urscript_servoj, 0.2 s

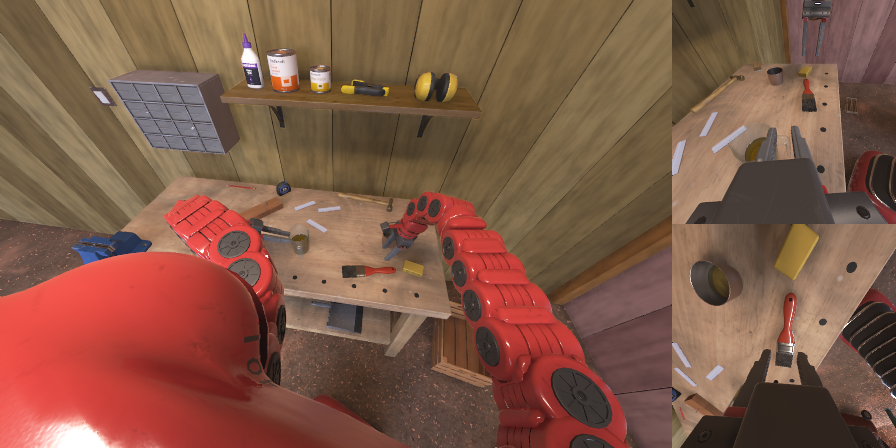R joints 4 31 -17 -2 17 -26 83, 653 125 1032, -4 28 -96, -84 -54 -12, 38. L joints 32 32 25 -10 38 -33 -141, 513 465 1052, 57 -65 -50, -76 -64 -4, 20. Torso joints 827. Camera 153 43 1694, 58 34 -74, 51 -86 0
servoj([0.0693, 0.5366, -0.2930, -0.0348, 0.2959, -0.4553, 1.4554]) # right
rq_move(134) # right
servoj([0.5609, 0.5671, 0.4369, -0.1741, 0.6584, -0.5696, -2.4620]) # left
rq_move(190) # left
set_torso([0.827])

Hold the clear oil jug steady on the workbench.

servoj([0.0611, 0.5310, -0.2871, -0.0321, 0.2865, -0.4547, 1.4523]) # right
servoj([0.5643, 0.5576, 0.4296, -0.1679, 0.6826, -0.5726, -2.4619]) # left
set_torso([0.801])
